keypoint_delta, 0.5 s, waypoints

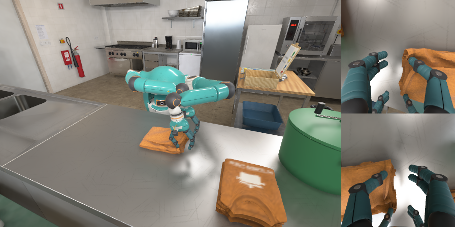R 103 519 757, 20 98 -7, 93 -22 -30, 45, tips 0 -32 145, 12 31 147, -12 30 147. L 60 517 625, 21 98 -7, -93 22 30, 46, tips 0 32 146, 12 -31 146, -12 -31 147. Base. Camera 576, 0 48 88, 100 1 0

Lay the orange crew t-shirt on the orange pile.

R494473502493500502502500500t500499500i500502500m500501500 L494472502493501501501501498t500501500i500498500m500498500 B500500500
